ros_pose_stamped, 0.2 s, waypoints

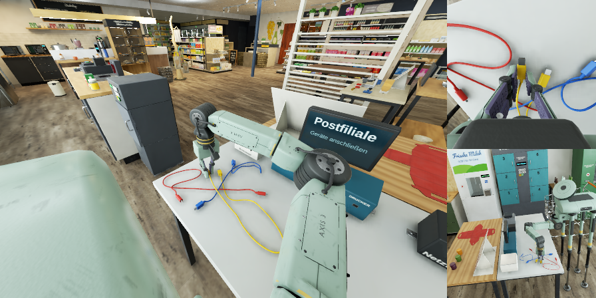R 496 445 30, 0 0 -100, 97 -25 0, 15. Base. Camera 217 64 475, 57 59 -58, 72 -69 0
pose: {position: {x: 0.4964, y: 0.4452, z: 0.0300}, orientation: {x: 0.791, y: 0.612, z: 0.001, w: 0.000}}
gripper: {position: 0.0149}
base: {forward: 0.0000, left: 0.0000, turn_left: 0.000}

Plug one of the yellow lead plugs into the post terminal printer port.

pose: {position: {x: 0.4877, y: 0.4203, z: 0.0520}, orientation: {x: 0.809, y: 0.587, z: 0.001, w: 0.000}}
gripper: {position: 0.0057}
